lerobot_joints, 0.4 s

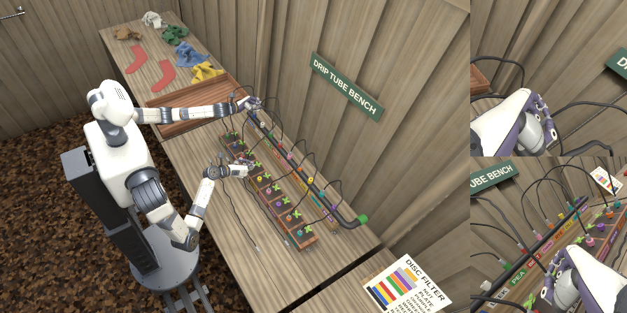R joints 7 12 -39 107 -43 -57 136, 578 -62 960, 78 51 -36, 54 -84 -2, 1, tips 17 35 106, 19 57 108, 7 45 63, -10 43 56, -22 42 50. L joints 44 23 -43 90 -6 -49 130, 755 102 1108, 71 -64 -29, -67 -74 1, 0, tips 19 -36 106, 19 -57 108, 6 -45 62, -10 -43 56, -22 -42 50. Torso joints 784. Base. Camera 77 -832 2204, 29 53 -80, 87 -49 -1
{"right_j1.pos": 7.2, "right_j2.pos": 12.0, "right_j3.pos": -38.7, "right_j4.pos": 107.4, "right_j5.pos": -42.9, "right_j6.pos": -57.0, "right_j7.pos": 136.3, "right_grip.pos": 1, "right_thumb_x.pos": 16.9, "right_thumb_y.pos": 34.7, "right_thumb_z.pos": 105.8, "right_index_x.pos": 18.7, "right_index_y.pos": 56.6, "right_index_z.pos": 108.0, "right_middle_x.pos": 6.5, "right_middle_y.pos": 44.6, "right_middle_z.pos": 62.5, "right_ring_x.pos": -10.2, "right_ring_y.pos": 42.9, "right_ring_z.pos": 55.6, "right_little_x.pos": -21.7, "right_little_y.pos": 41.6, "right_little_z.pos": 50.4, "left_j1.pos": 43.9, "left_j2.pos": 22.7, "left_j3.pos": -42.8, "left_j4.pos": 89.6, "left_j5.pos": -6.3, "left_j6.pos": -48.7, "left_j7.pos": 130.1, "left_grip.pos": 0, "left_thumb_x.pos": 18.6, "left_thumb_y.pos": -36.3, "left_thumb_z.pos": 105.5, "left_index_x.pos": 18.6, "left_index_y.pos": -56.9, "left_index_z.pos": 107.9, "left_middle_x.pos": 6.2, "left_middle_y.pos": -45.3, "left_middle_z.pos": 62.3, "left_ring_x.pos": -10.5, "left_ring_y.pos": -43.1, "left_ring_z.pos": 55.6, "left_little_x.pos": -22.0, "left_little_y.pos": -41.7, "left_little_z.pos": 50.5, "t1.pos": 783.9, "forward.pos": 0.0, "left.pos": 0.0, "turn_left.pos": 0.0}

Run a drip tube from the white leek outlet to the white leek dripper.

{"right_j1.pos": 7.9, "right_j2.pos": 11.3, "right_j3.pos": -38.2, "right_j4.pos": 102.7, "right_j5.pos": -44.2, "right_j6.pos": -54.0, "right_j7.pos": 138.6, "right_grip.pos": 0, "right_thumb_x.pos": 17.8, "right_thumb_y.pos": 45.8, "right_thumb_z.pos": 100.7, "right_index_x.pos": 21.4, "right_index_y.pos": 43.0, "right_index_z.pos": 99.4, "right_middle_x.pos": 6.6, "right_middle_y.pos": 44.6, "right_middle_z.pos": 62.6, "right_ring_x.pos": -10.0, "right_ring_y.pos": 42.3, "right_ring_z.pos": 55.8, "right_little_x.pos": -21.2, "right_little_y.pos": 41.0, "right_little_z.pos": 50.7, "left_j1.pos": 38.7, "left_j2.pos": 18.3, "left_j3.pos": -42.6, "left_j4.pos": 80.2, "left_j5.pos": -17.2, "left_j6.pos": -39.2, "left_j7.pos": 136.4, "left_grip.pos": 1, "left_thumb_x.pos": 20.1, "left_thumb_y.pos": -54.2, "left_thumb_z.pos": 95.0, "left_index_x.pos": 23.0, "left_index_y.pos": -37.6, "left_index_z.pos": 95.7, "left_middle_x.pos": 6.2, "left_middle_y.pos": -45.3, "left_middle_z.pos": 61.3, "left_ring_x.pos": -10.7, "left_ring_y.pos": -43.4, "left_ring_z.pos": 55.5, "left_little_x.pos": -22.0, "left_little_y.pos": -42.6, "left_little_z.pos": 49.4, "t1.pos": 784.8, "forward.pos": 0.0, "left.pos": 0.2, "turn_left.pos": 0.0}
